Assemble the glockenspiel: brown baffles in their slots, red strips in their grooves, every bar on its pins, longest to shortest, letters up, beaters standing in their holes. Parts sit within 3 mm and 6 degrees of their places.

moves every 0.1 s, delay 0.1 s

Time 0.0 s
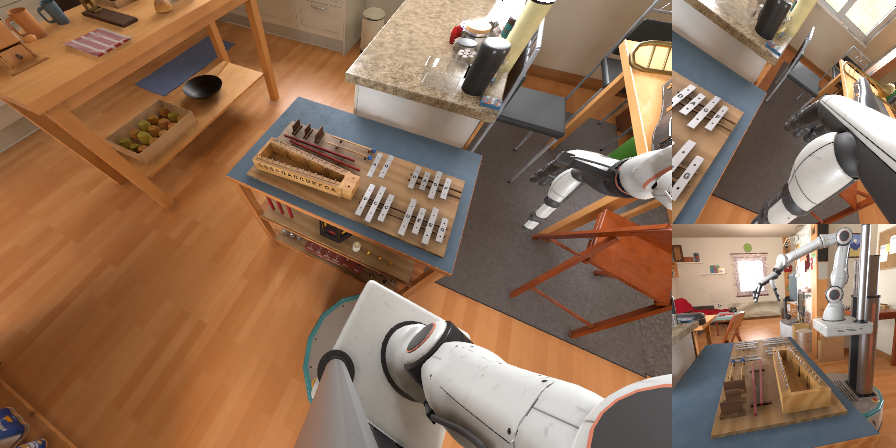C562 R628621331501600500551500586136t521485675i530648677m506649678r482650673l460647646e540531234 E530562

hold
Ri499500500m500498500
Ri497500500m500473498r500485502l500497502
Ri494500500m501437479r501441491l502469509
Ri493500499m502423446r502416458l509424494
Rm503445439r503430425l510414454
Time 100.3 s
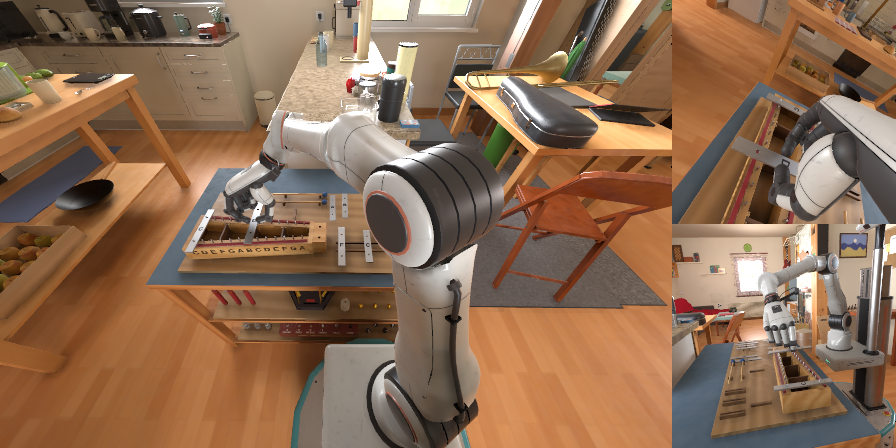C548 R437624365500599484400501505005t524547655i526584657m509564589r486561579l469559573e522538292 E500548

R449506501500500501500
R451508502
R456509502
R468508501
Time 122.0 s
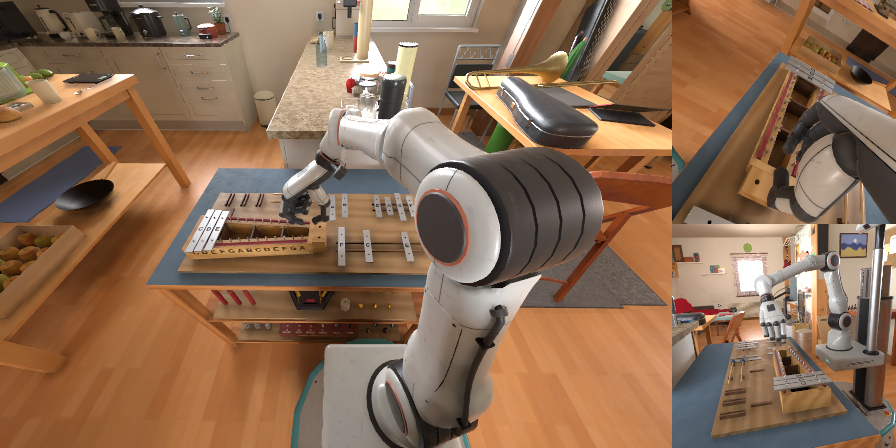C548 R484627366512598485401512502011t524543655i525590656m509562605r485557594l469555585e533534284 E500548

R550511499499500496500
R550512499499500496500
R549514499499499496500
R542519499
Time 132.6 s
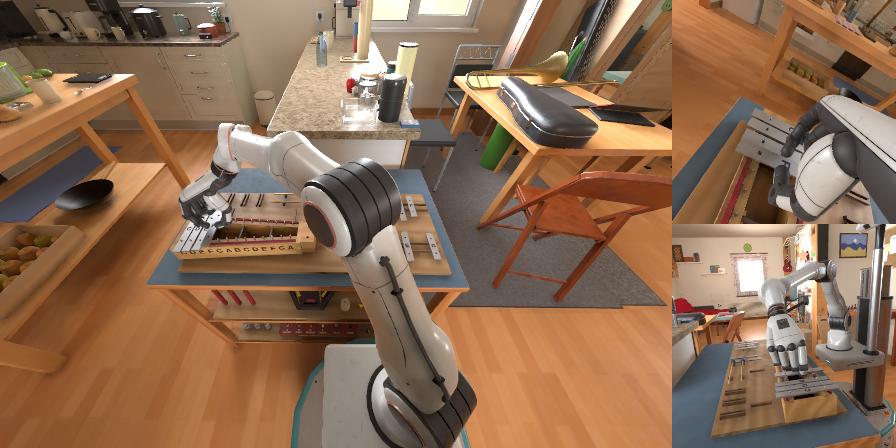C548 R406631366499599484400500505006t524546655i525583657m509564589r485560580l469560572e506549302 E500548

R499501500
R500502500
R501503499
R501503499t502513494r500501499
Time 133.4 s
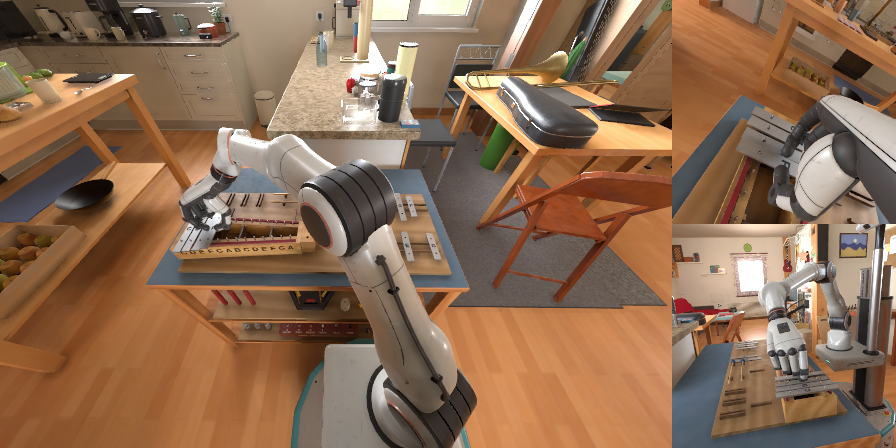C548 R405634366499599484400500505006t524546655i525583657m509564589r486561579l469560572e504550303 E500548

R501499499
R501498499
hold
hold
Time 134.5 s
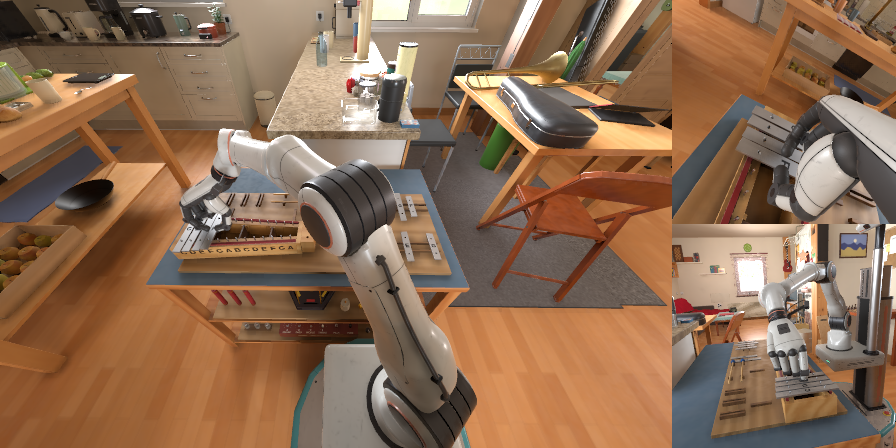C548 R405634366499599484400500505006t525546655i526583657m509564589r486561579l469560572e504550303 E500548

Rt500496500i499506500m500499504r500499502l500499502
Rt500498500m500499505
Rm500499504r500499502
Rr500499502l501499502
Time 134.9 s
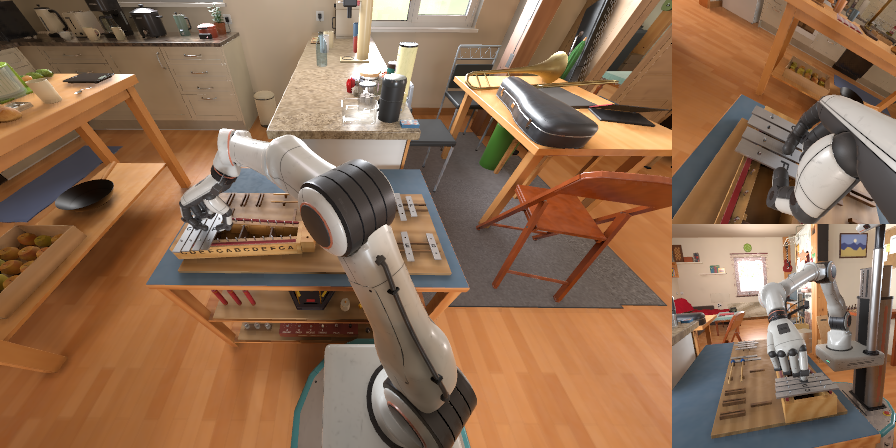C548 R405634366499599484400500505012t524543655i525589657m509563593r486560581l468559574e504550303 E500548

hold
hold
R501495500
R503490500
R512485502m500499504r500499503l500500502
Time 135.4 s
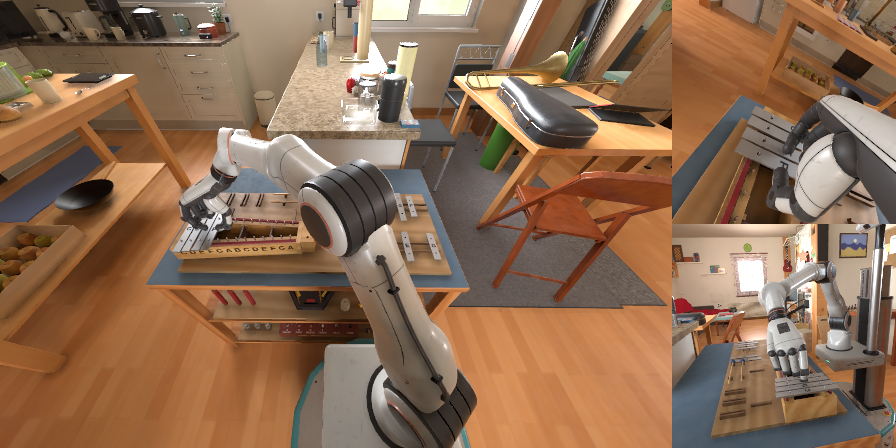C548 R405633366499599484400500505012t524543655i525590657m509563594r486559583l469558575e505550303 E500548

R523483505m500499507r500499506l500500504
R537485509m500500508r500499506l500500504
R547488512m500500503r500499506l501498506
R552489514t500501500m500500503r500499504
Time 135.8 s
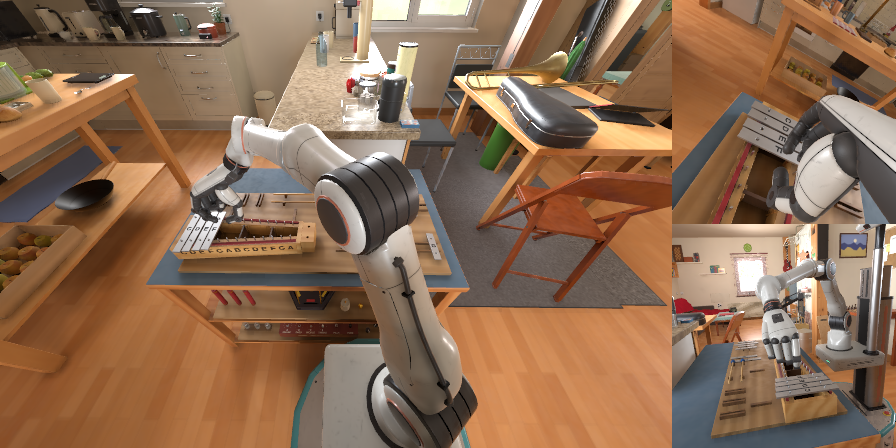C548 R417627370498599484400499505012t524543655i525590657m509562601r486558589l469558579e510546301 E500548

R552491514m500500503r500500503l501498504
R552494513r500500502
R552497513m500500503
R553499514
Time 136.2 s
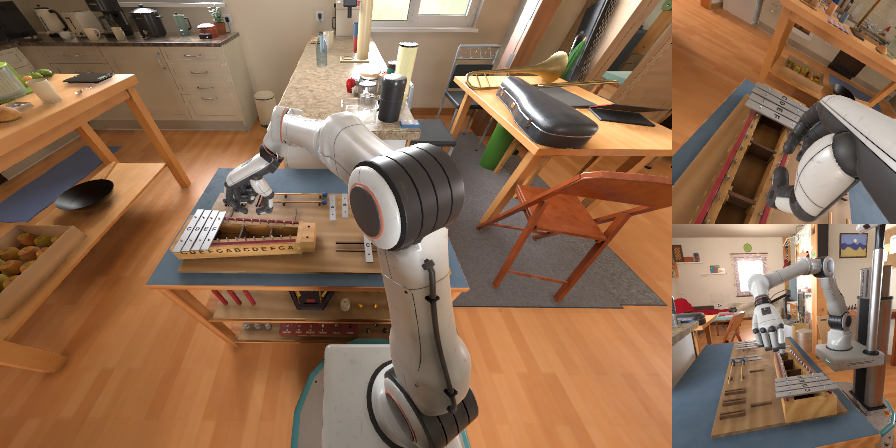C548 R440624376498599485400499506011t524544655i524590657m509562604r486557593l469555584e520542299 E500548

R553503514
R553506514
R552508513
R551509513
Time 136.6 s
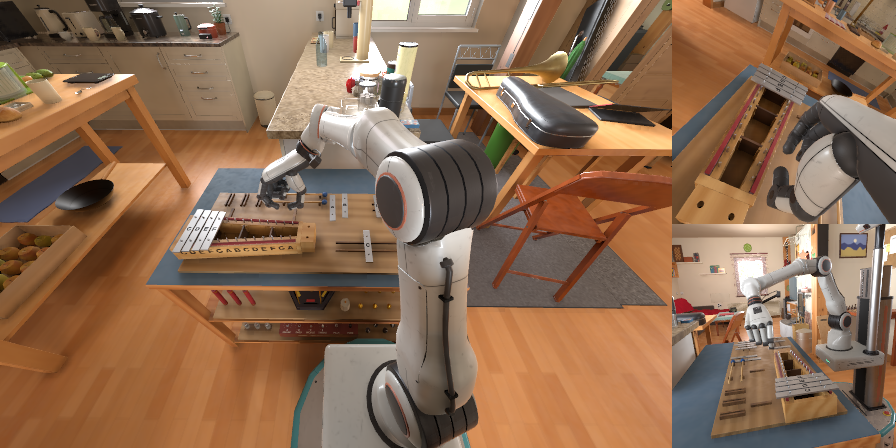C548 R463626382498599484400499506011t524544655i524590657m509561605r486557594l469555584e527540299 E500548

R552509513
R553509514
R553509514
R552510513500499499500
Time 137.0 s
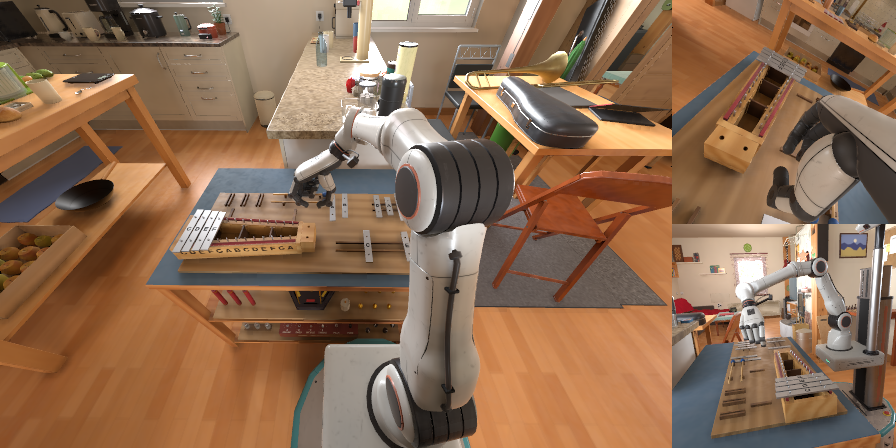C548 R485630388498599484400499506011t524544655i524590657m509562606r486557594l469555584e533541302 E500548

R552510513
R552509514
R552509514
R553510514
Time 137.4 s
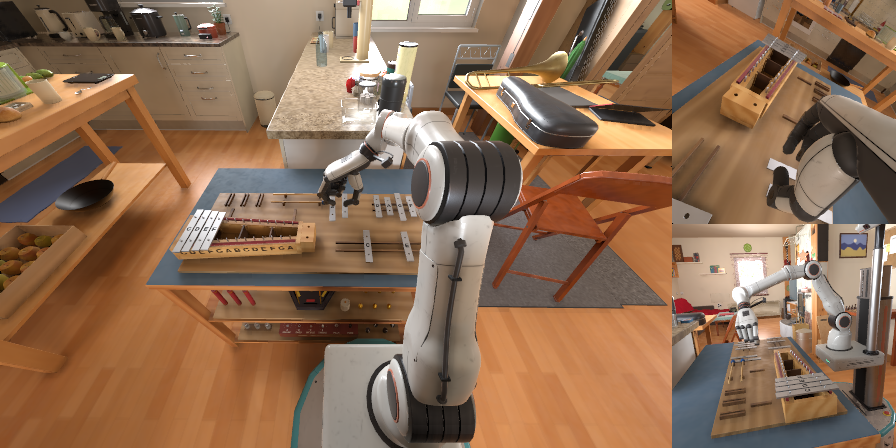C548 R508634394498599485400499505011t524544655i524590657m509562606r486557594l469555584e540544307 E500548

R552509514
R552509514
R551510513
R551510514
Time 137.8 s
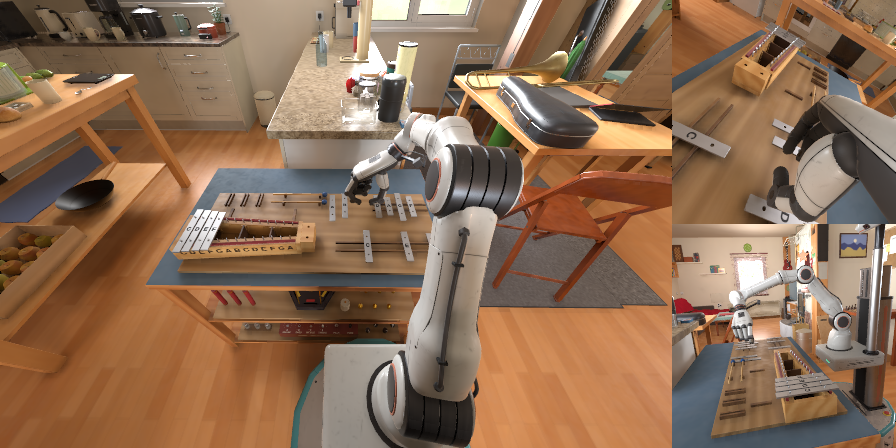C548 R531639395498599484400499505011t524544655i524590657m509562606r486557594l469555584e548550310 E500548

R551509514
R550509513
R547509512
R537507510
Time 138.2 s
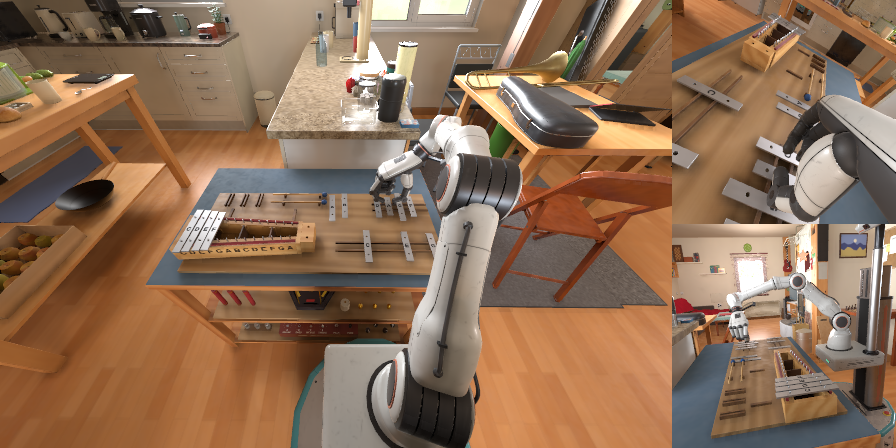C548 R553643401498599484400499505011t524544655i524590657m509562606r486557594l469555584e557558317 E500548

R527505507
R514503503
hold
hold
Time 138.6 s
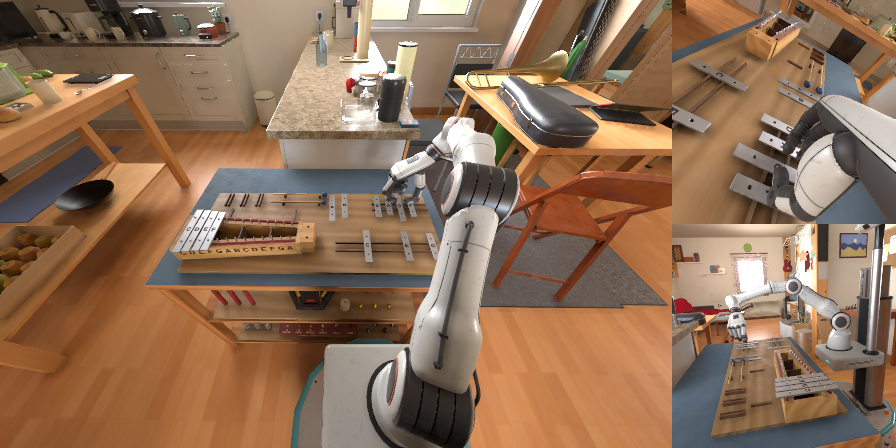C548 R563645404498599484400499505011t524544655i524590657m509562606r486557594l469555584e563565322 E500548

hold
hold
hold
R500500499
R501501498
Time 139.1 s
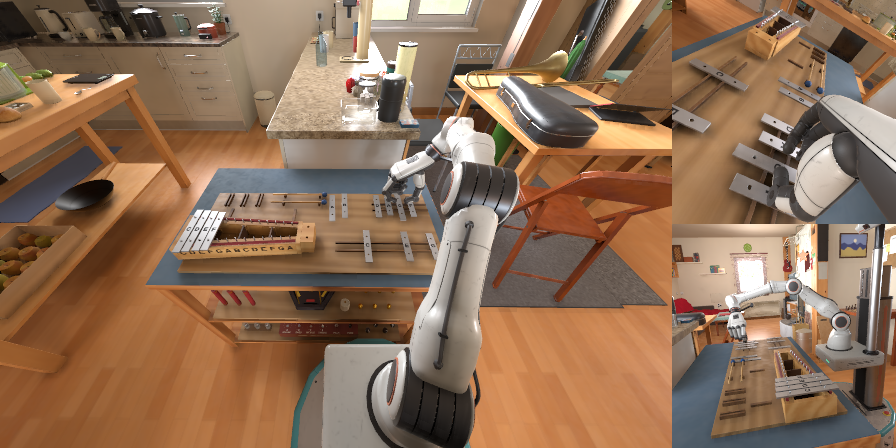C548 R563645404499599484400500505011t524544655i524590657m509562606r486557594l469555584e563565322 E500548

R501502497
R501503497
R501503497
R500503498
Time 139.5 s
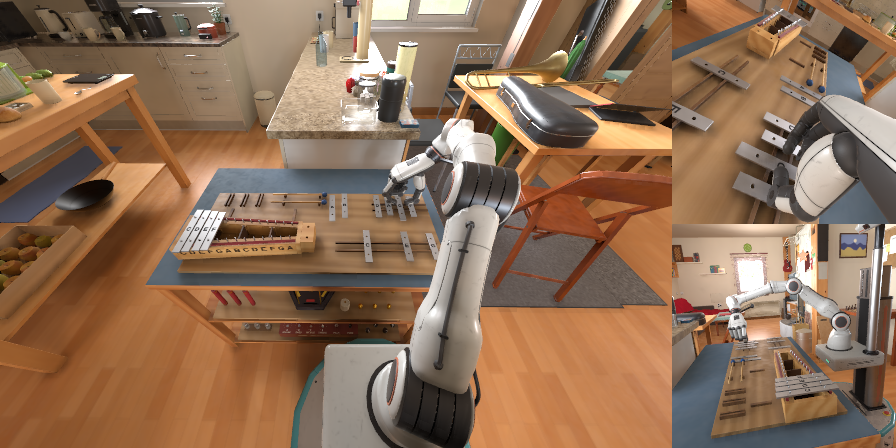C548 R563647403499599484400500505011t524544655i524590657m509562606r486557594l469555584e563565321 E500548

R500504499
R500504499
R500504499
R500504500
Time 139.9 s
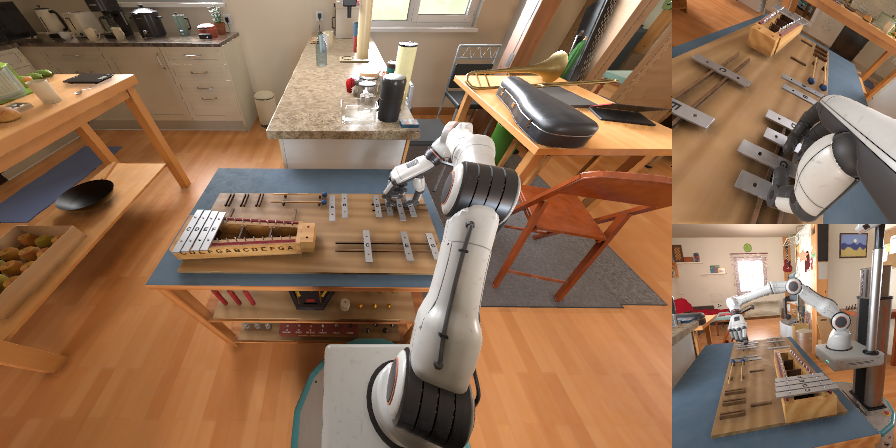C548 R563649403499599484400500505011t524544655i524590657m509562606r486557594l469555584e563565321 E500548

R500503500
hold
R500499499i500499499
Rt500500499
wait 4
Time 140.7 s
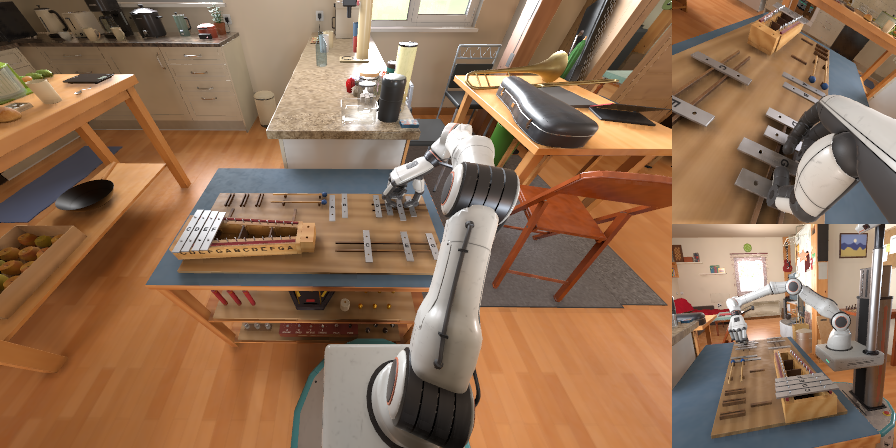C548 R563650403499599484400500505010t524544654i525589656m509562606r486557594l469555584e563566322 E500548

Rt500503500i500497500
Rt500504500i501495500
hold
Rt500503500i501495500
Ri500495500
Rt500500499i500498499m500500499
Rt501505497i501494496m500500496r500501496l501501497
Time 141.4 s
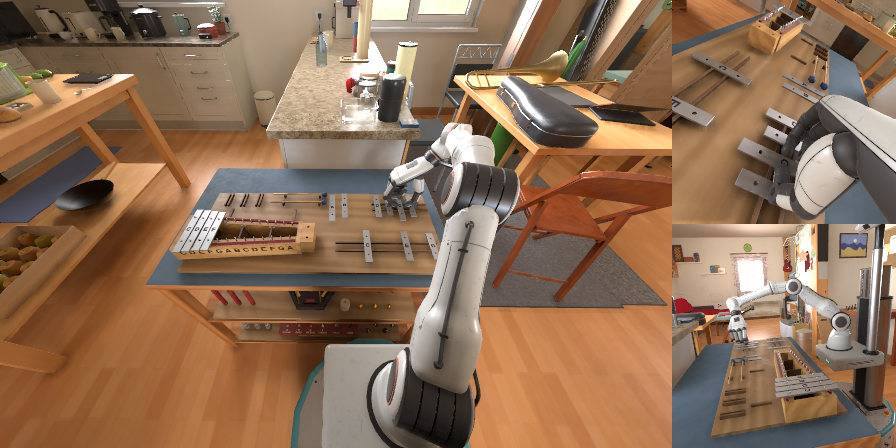C548 R563650403499599484400500505004t524548655i526585657m509562606r486557594l469555584e563565322 E500548

Rt501509495i502491494m500499495r500500496l501501496
Rt501510496m500500495r500500496
Rt501512495i502489495m500500495r500500496l501501496
R499498499m500500495r500500496
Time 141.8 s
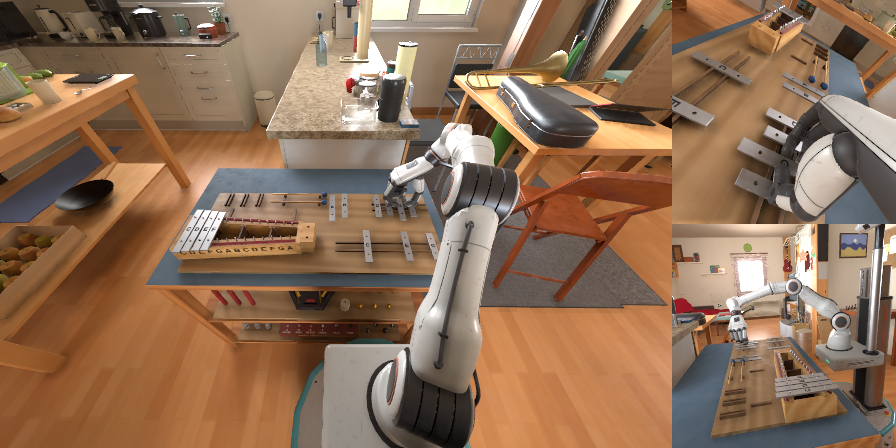C548 R563650403499599484400500505004t525547654i526584656m509561601r486557590l470556581e563566322 E500548

R499495499m500500496r500501496l501501497
R495491498m500500496r500501496l500501497
R484488494m500500496r500501496l500501497
R471488491m500500496r499501496l500501497
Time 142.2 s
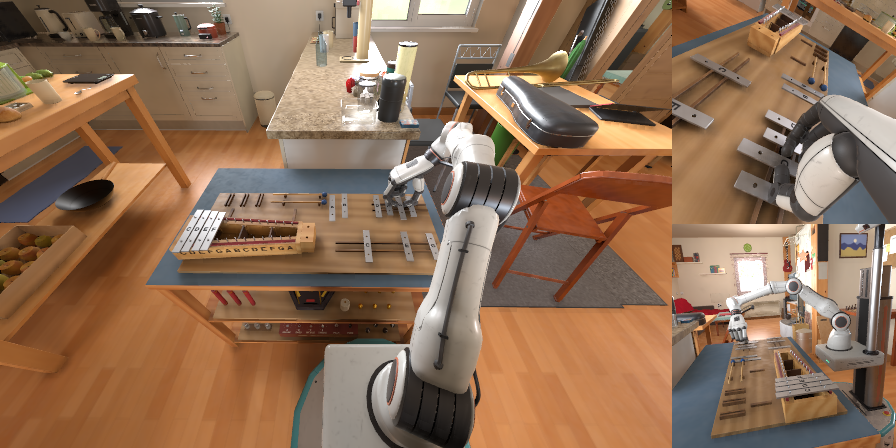C548 R562648403499599484400500505004t524547654i526584657m509561595r486558585l470557577e562565321 E500548

R458488488
R451488485m500502498r499502498l500501498
R448488484
R448488484
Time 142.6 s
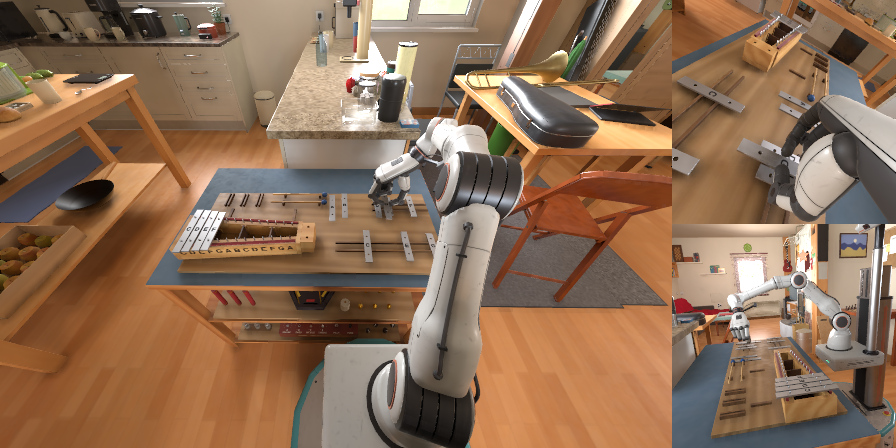C548 R546643398500599484400500505005t524547654i526584657m509562591r486559581l469559573e554555315 E500548

R448488485m500501499r500502498l500500499
R448488485
R448489484
R449489484
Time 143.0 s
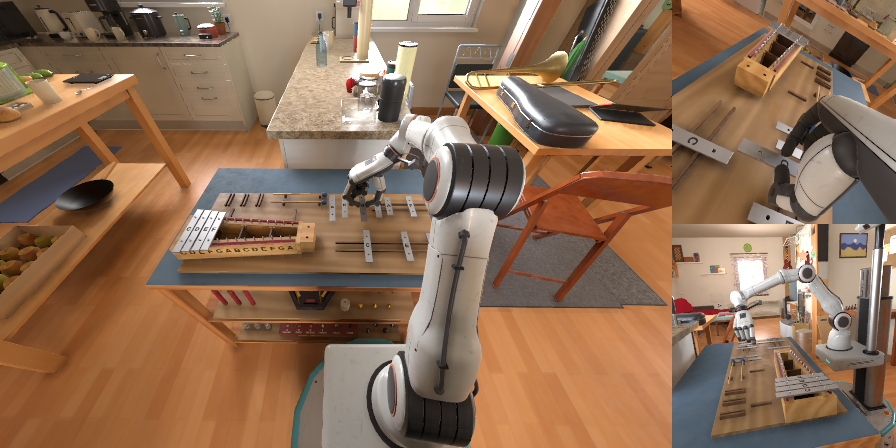C548 R522639392500599484400501505006t524547654i526584657m509564589r486561579l469559572e545548307 E500548

R449488485
R449488485
R449489484
R448489484
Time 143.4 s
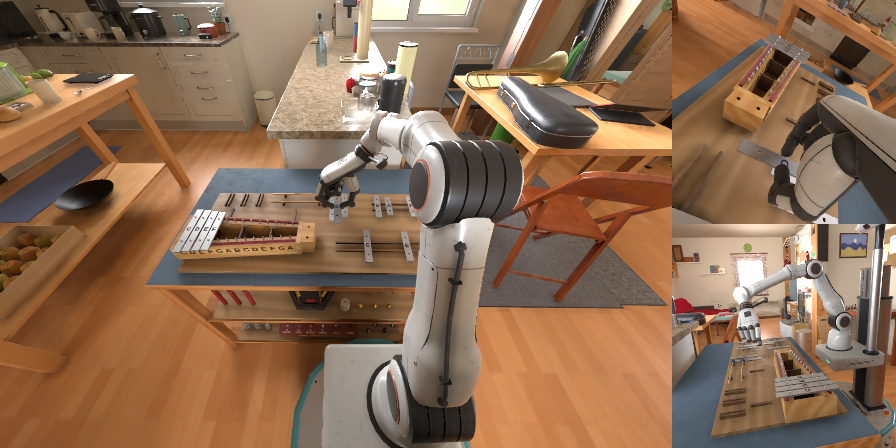C548 R500634385500599484400501505006t524547654i526584657m509564589r486561579l469559572e538543300 E500548

R449489485
R449488485
R449488485
R449488485
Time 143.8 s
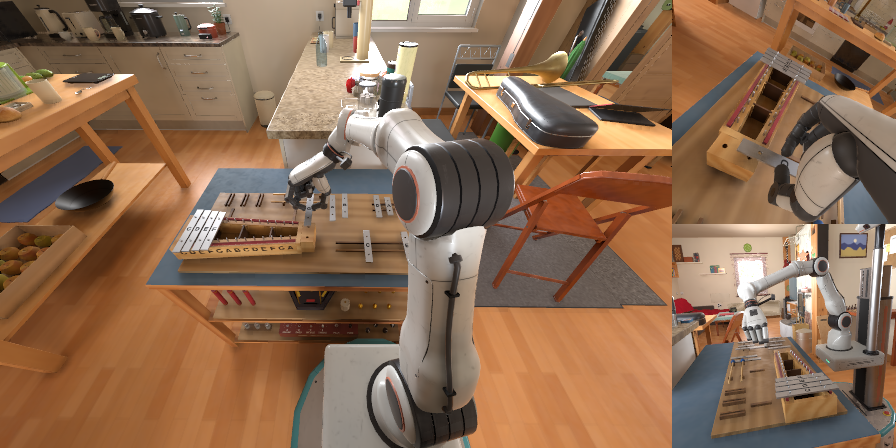C548 R476629383500599484400501505006t524547654i526584657m509564589r486561579l469559572e531540300 E500548

R449489485
R449490485
R449494485
R448497485
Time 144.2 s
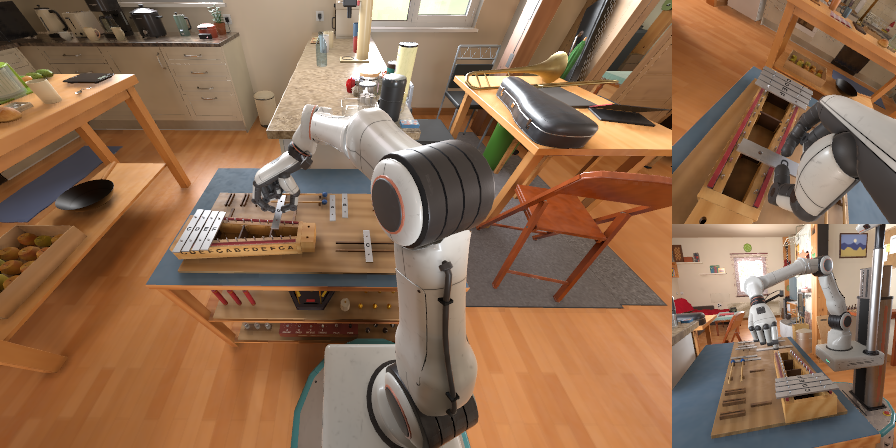C548 R453625377500599484400501505006t524547654i526584657m509564589r486561579l469559572e525540298 E500548

R448501485
R449504485
R451506485
R456507487
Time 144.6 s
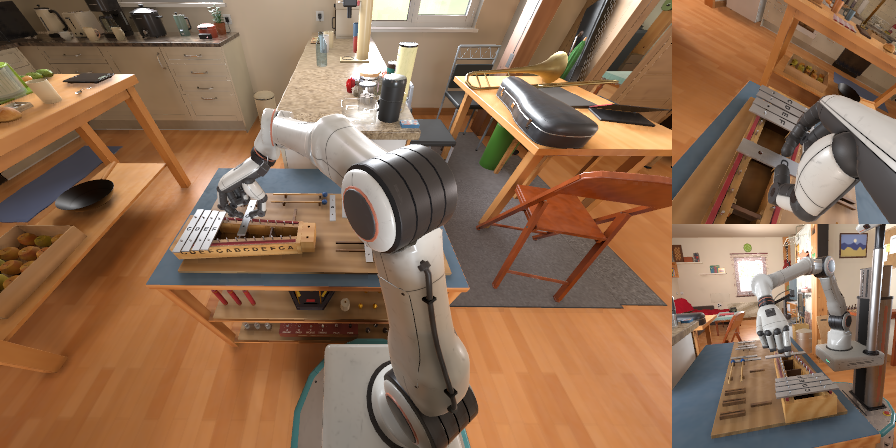C548 R430626371500599484400501504006t524547654i526584657m509564589r486561579l469559572e517543299 E500548

R469508491
R483507495
R494503498
R499500499
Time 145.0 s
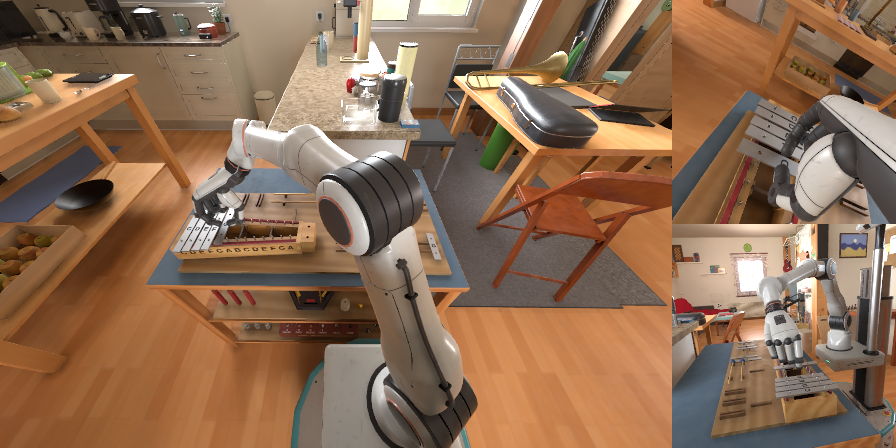C548 R416629367500599484400501504006t524547654i526584657m509564589r486561579l469559572e510545300 E500548

R501499500500500501500
hold
hold
R500499499
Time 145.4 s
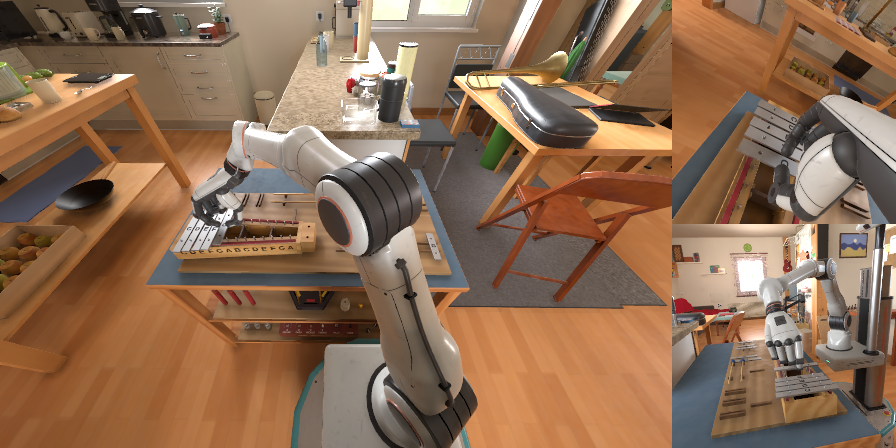C548 R415630367499599484400500505006t524547654i526584657m509564589r486561579l469559572e510546300 E500548

R498500499
R497500500
R496501500
R496501500500500499500
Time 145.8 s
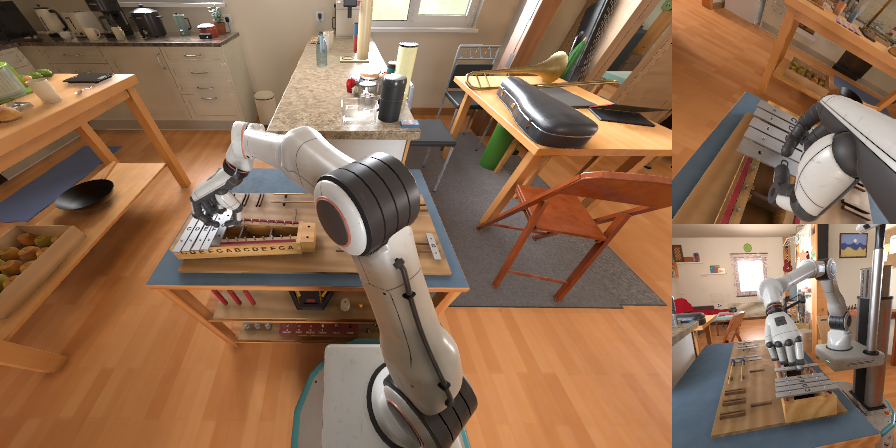C548 R414630367499599484400500505006t524547654i526584657m509564589r486561579l469559572e510546300 E500548

R496501499
R497501499499501500500
R499501500
R500502500
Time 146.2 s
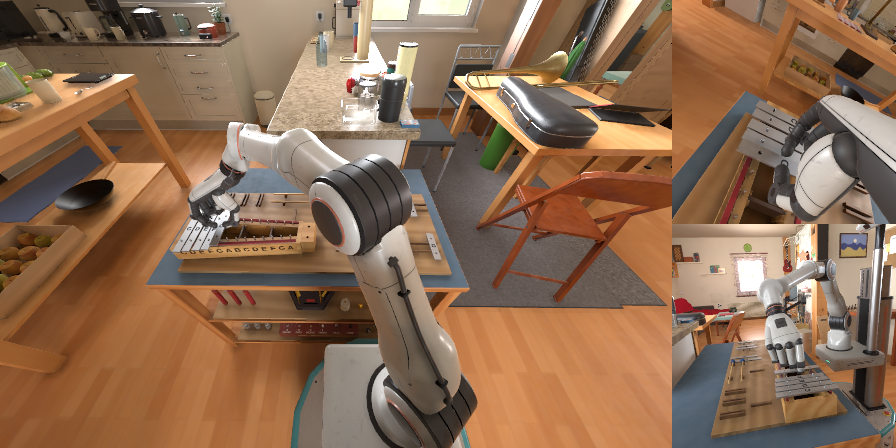C548 R412631367500599483400501505006t524547654i526584657m509564589r486561579l469559572e508547301 E500548

R501502499
R501503499
R501504500
R501504499
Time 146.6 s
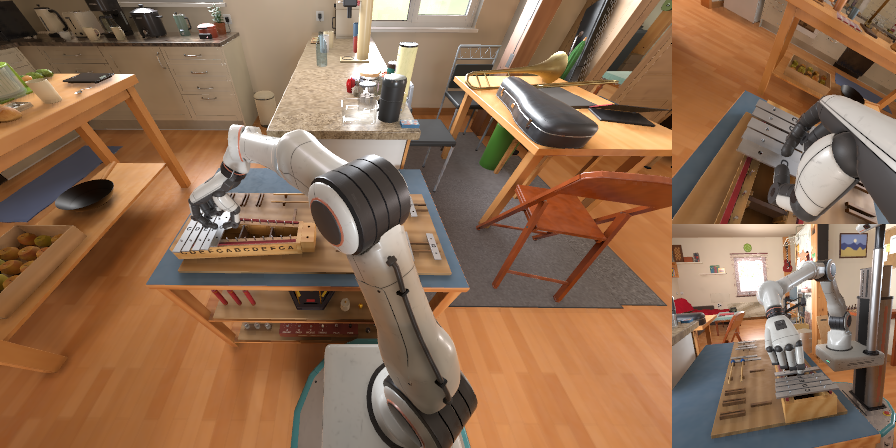C548 R412633367500599483400501505006t524547654i526584657m509564589r486561579l469559572e508548302 E500548

R501504499
R501503499
hold
R501498499
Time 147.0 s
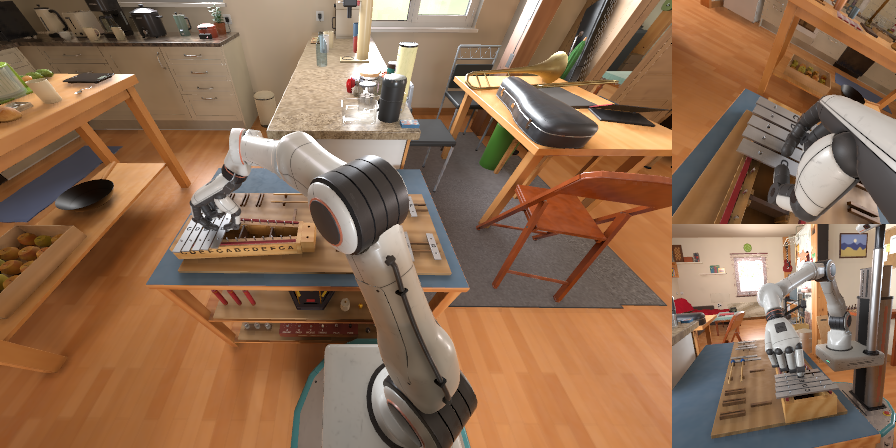C548 R412635367500599483400500505006t524547654i526584656m509564589r486561579l469559572e508548302 E500548

hold
hold
R501499499
hold
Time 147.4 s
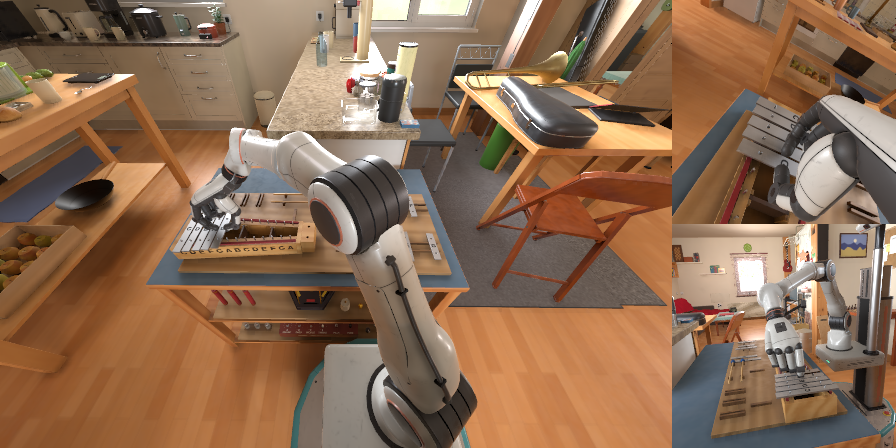C548 R412634367500599483400501505006t524547654i526584657m509564589r486561579l469559572e508548302 E500548

hold
Rt501506498i501495498
Rt500499500i500499500
Ri500501500
Rt500498500i500502500
Rt500497500i500503500
Rt500497500i499504500
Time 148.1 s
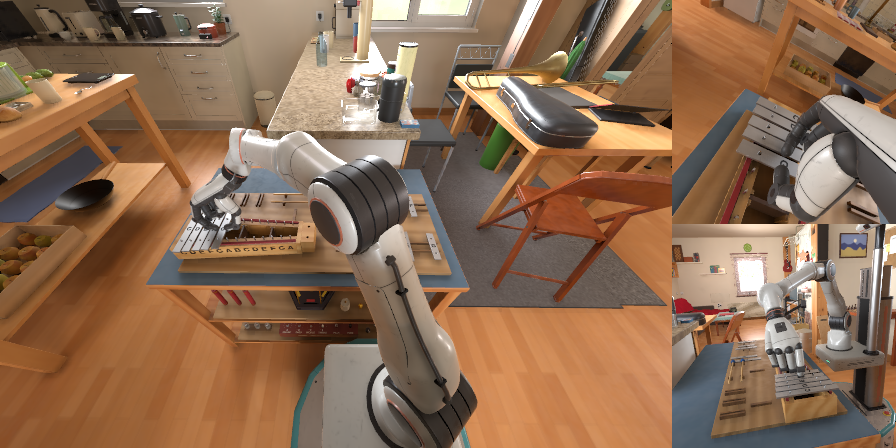C548 R412634367500599483400501505008t524546655i526585657m509564589r486561579l469559572e508548302 E500548

Ri499504500
hold
Ri500502500
hold
R501497499
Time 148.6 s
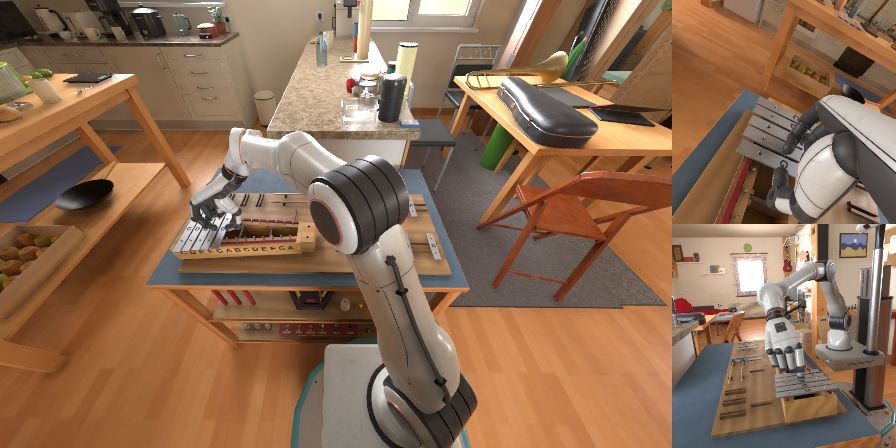C548 R412634367500599483400501505012t524543655i525589656m509564589r486561579l469559572e508548302 E500548

R501493499
R505488501m500499505r500498503l501498503
R513483505501500500500t500501500m500499508r500498505l500498505
R524481511m500499508r500497510l501496506
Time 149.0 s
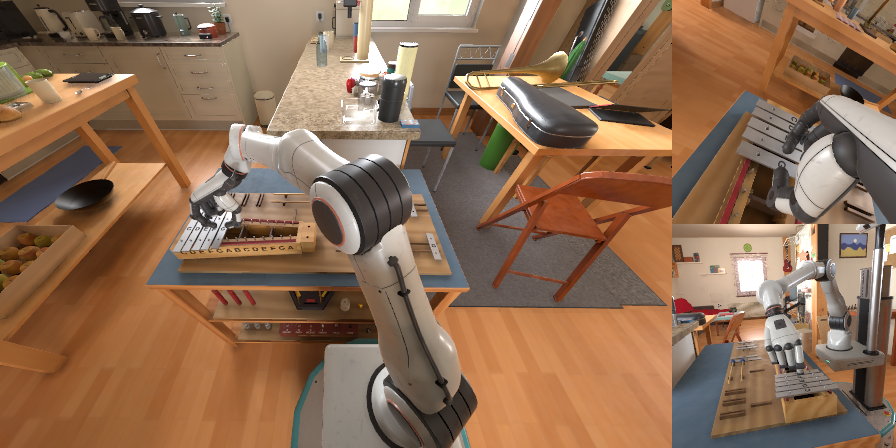C548 R414631367500599483400501505012t524543655i525590656m509563592r486560581l469558573e508547302 E500548

R535483516501499500500m500500508l501498507
R543489520501499499500m500499507r500500505l501500505
R546495521501499499500i499500500m500499506r500500503l501501504
R546501521501499499500r500500503l501500503
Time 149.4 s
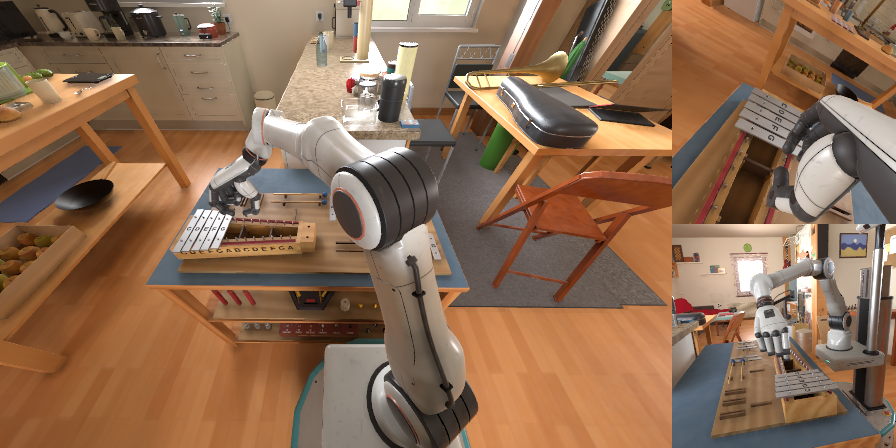C548 R429625375500599485400500505011t524544655i525590656m509562603r486558590l469556581e515544301 E500548

R547507522501499499500
R546511521501500499500m499500501r500499502l500500502
R546514520502500498500r500499502l500500501
R545515520
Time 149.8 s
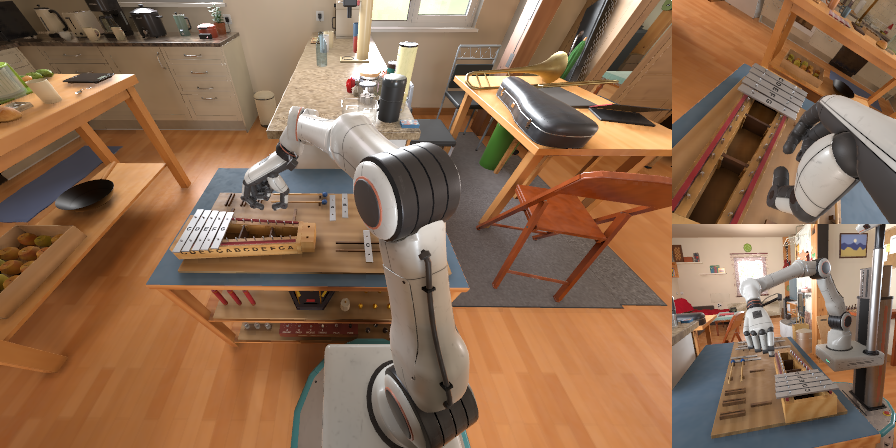C548 R449629385500599487400501504011t524544655i525590656m509561605r486557593l470556584e521544303 E500548

R544515520501499499500
R544516520501499499500
R544515520502499499500
R545515520
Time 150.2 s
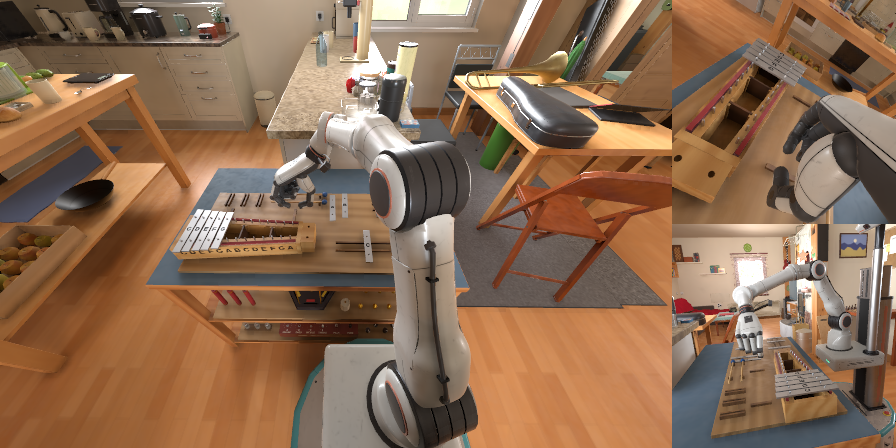C548 R469636394501599490400501503011t524544655i525590656m509561605r486557594l470555585e526545308 E500548

R544515520501500499500
R544515520502500498500
R541514518
R535512515501499499500
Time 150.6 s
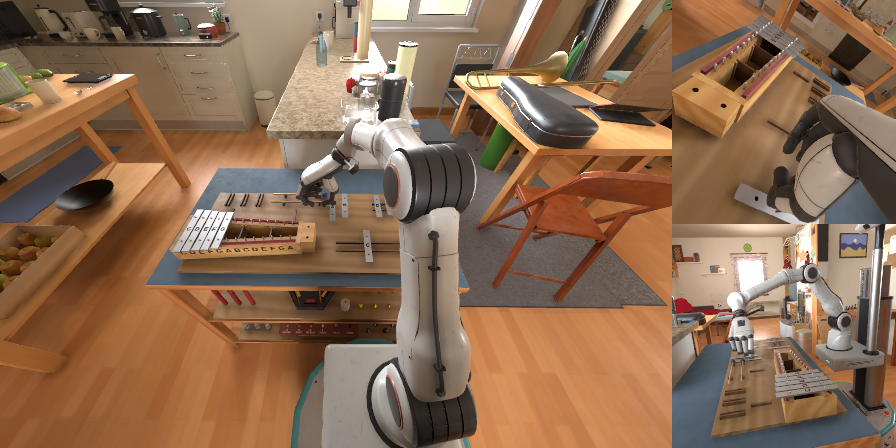C548 R488644398502600492400502503011t524544655i525590656m509561605r486557594l470555585e532549309 E500548

R526509512
R515504507501500499500
R506501502
hold
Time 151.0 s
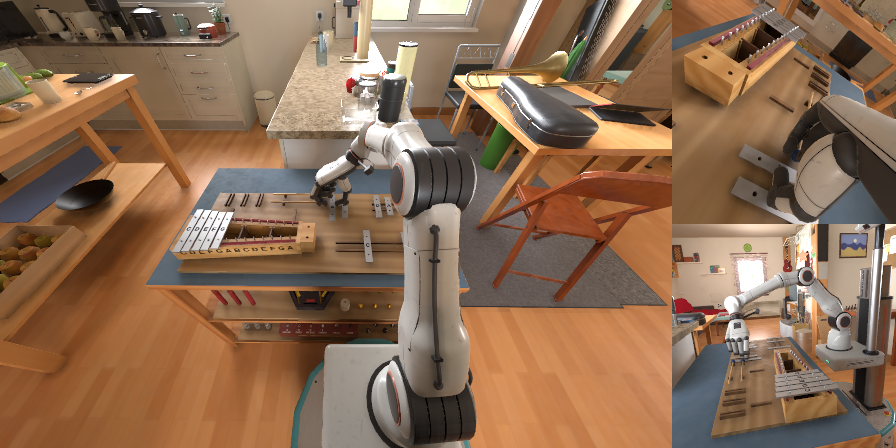C548 R498647403502600492400502503011t524544655i525590656m509561605r486557594l470555585e536553314 E500548

hold
hold
R501500499
R501502498
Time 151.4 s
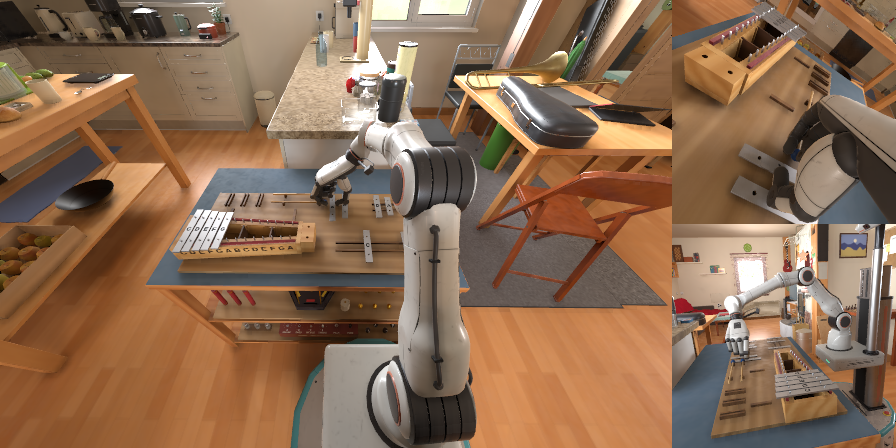C548 R498647403503600493400503503011t524544655i525590656m509561605r486557594l470555585e536553314 E500548

R502504498
R502504498
R501504498
R500504498
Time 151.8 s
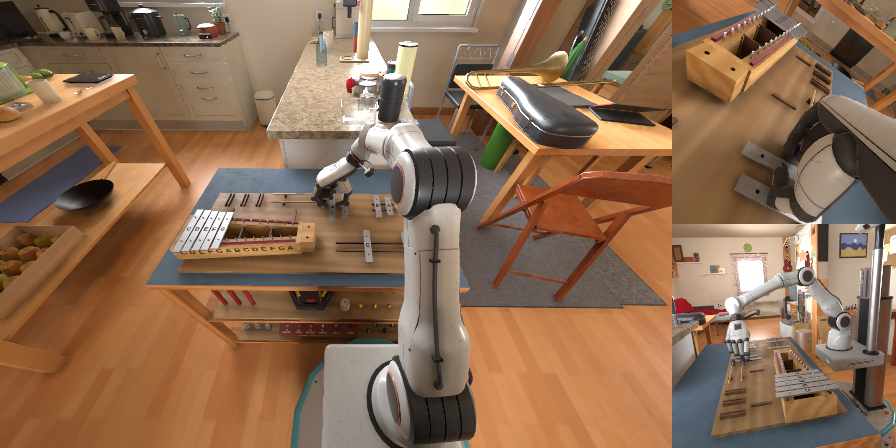C548 R498649403503600493400503503011t524544655i525590656m509561605r486557594l470555585e536553314 E500548

R500505499
R501505499
R501504499
R501504499
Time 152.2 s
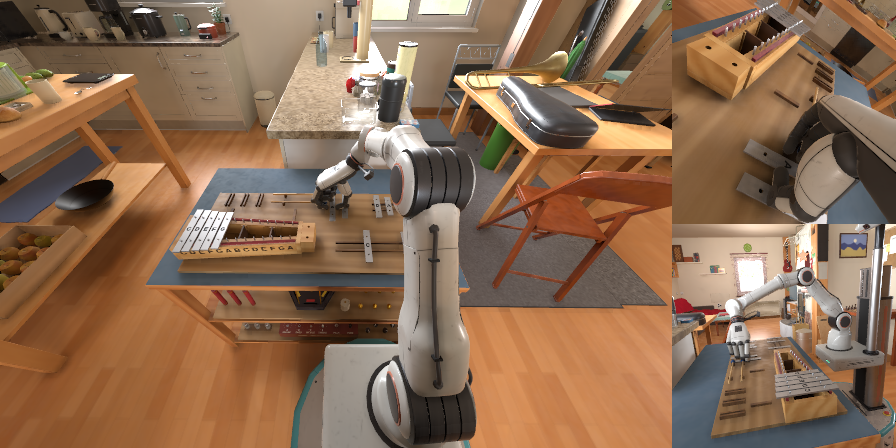C548 R498652402503600492400503503011t524544655i525590656m509561605r486557594l470555585e536553314 E500548

R500503500
R501499499
R501498499i500500501m500501501
hold
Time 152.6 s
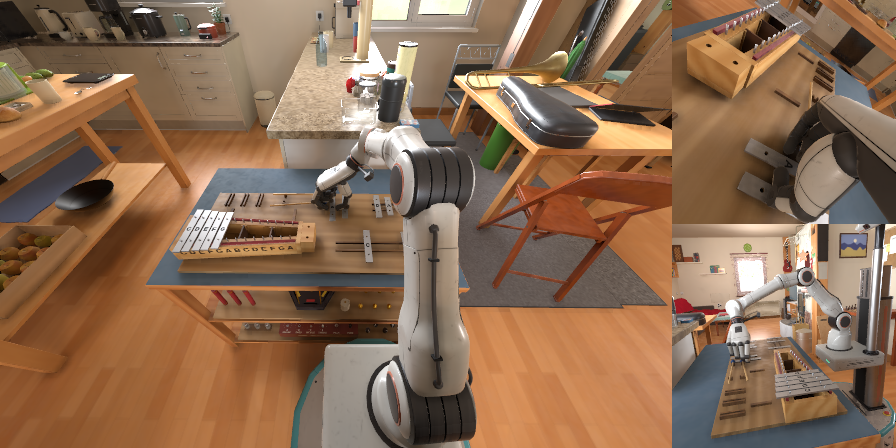C548 R498652402503600493400503503011t524544655i525590656m509561605r486557594l470555585e536553314 E500548

hold
Ri500499500
hold
Rt500501500i500498500
Rt500505500i500495500
hold
Ri501495500
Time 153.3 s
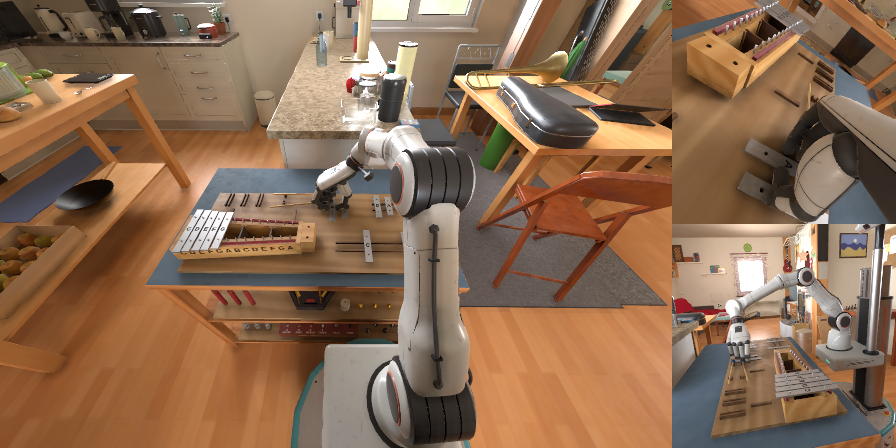C548 R498652402503600493400503503009t524545655i525589657m509562606r486557594l470555585e536553314 E500548

Rt500502500i501495500
Rt500498499i500498499
R500500500t500503498i500495497m500500497r500500498l501500498
Rt501508496i501492495m500499495r500500496l501501496
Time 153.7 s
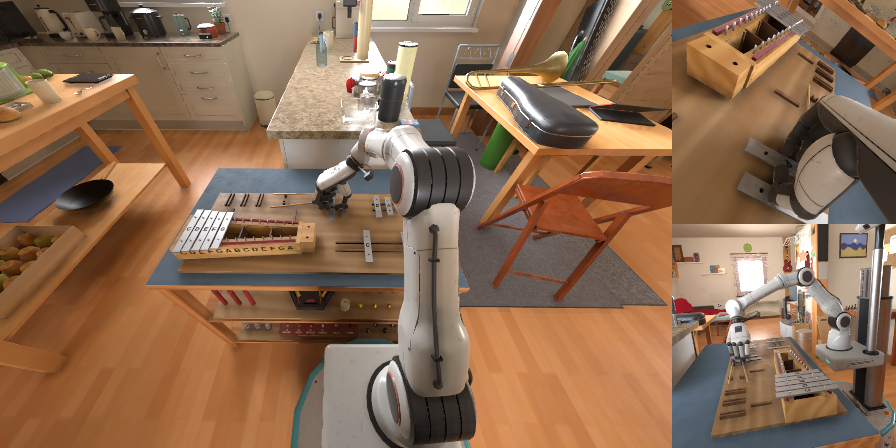C548 R498652402503600493400503503005t524547655i526585657m509562606r486557594l470555585e536553314 E500548

R501500499t502511495i502491495r500500496
Rm500500495r500500496l501501496
Rt501512495i502489495m500500495r500500496l501501497
R500500499r500500496l501501497
